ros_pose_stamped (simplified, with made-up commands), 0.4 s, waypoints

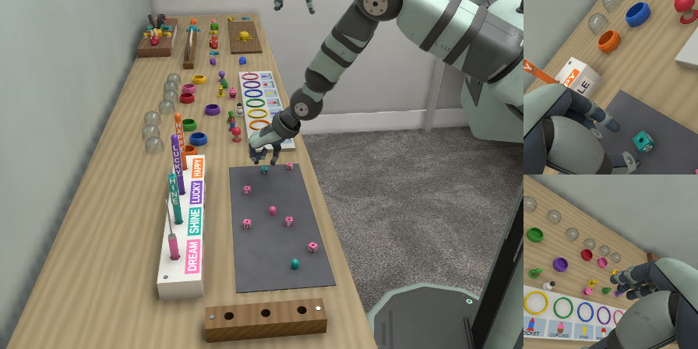R 546 -266 331, 0 0 -100, 97 -26 0, 81, tips 13 -10 103, 18 89 104, 3 90 105, -11 90 102. L 561 39 42, 1 -15 -99, -100 -5 0, 16, tips 13 -20 105, 12 -59 106, 6 -37 62, -8 -34 55. Base. Camera 361 940 600, 19 -82 -54, -98 -22 -1
right_pose: {position: {x: 0.5458, y: -0.2661, z: 0.3305}, orientation: {x: 0.793, y: 0.609, z: 0.000, w: 0.000}}
right_gripper: {position: 0.0806}
right_thumb: {thumb_x: 0.0125, thumb_y: -0.0103, thumb_z: 0.1033}
right_index: {index_x: 0.0178, index_y: 0.0890, index_z: 0.1043}
right_middle: {middle_x: 0.0033, middle_y: 0.0896, middle_z: 0.1053}
right_ring: {ring_x: -0.0106, ring_y: 0.0899, ring_z: 0.1022}
left_pose: {position: {x: 0.5615, y: 0.0392, z: 0.0424}, orientation: {x: 0.723, y: -0.687, z: 0.053, w: 0.051}}
left_gripper: {position: 0.0157}
left_thumb: {thumb_x: 0.0130, thumb_y: -0.0196, thumb_z: 0.1047}
left_index: {index_x: 0.0123, index_y: -0.0588, index_z: 0.1057}
left_middle: {middle_x: 0.0056, middle_y: -0.0370, middle_z: 0.0620}
left_ring: {ring_x: -0.0084, ring_y: -0.0337, ring_z: 0.0553}
base: {forward: 0.0000, left: 0.0000, turn_left: 0.000}

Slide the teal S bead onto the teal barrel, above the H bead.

right_pose: {position: {x: 0.5459, y: -0.2662, z: 0.3304}, orientation: {x: 0.793, y: 0.609, z: -0.001, w: 0.001}}
left_pose: {position: {x: 0.5646, y: 0.0287, z: 0.0132}, orientation: {x: 0.720, y: -0.691, z: 0.048, w: 0.049}}
left_gripper: {position: 0.0161}
left_thumb: {thumb_x: 0.0131, thumb_y: -0.0195, thumb_z: 0.1047}
left_index: {index_x: 0.0122, index_y: -0.0586, index_z: 0.1057}
left_middle: {middle_x: 0.0056, middle_y: -0.0371, middle_z: 0.0621}
left_ring: {ring_x: -0.0084, ring_y: -0.0335, ring_z: 0.0546}
base: {forward: 0.0001, left: -0.0001, turn_left: 0.000}
